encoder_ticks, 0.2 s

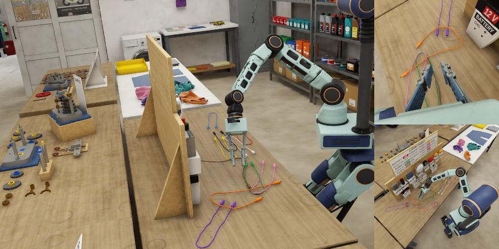R joints 13 48 55 102 -11 33 -63, 456 372 104, -7 55 -83, 99 13 0, 28. Torso joints 293. Base. Camera 286 1905 855, 22 -91 -34, -97 -20 -10
2200,2596,2675,3213,1921,2423,1335,28,293,0,0,2048

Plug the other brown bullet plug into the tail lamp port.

2185,2634,2699,3190,1904,2468,1281,28,293,0,0,2048
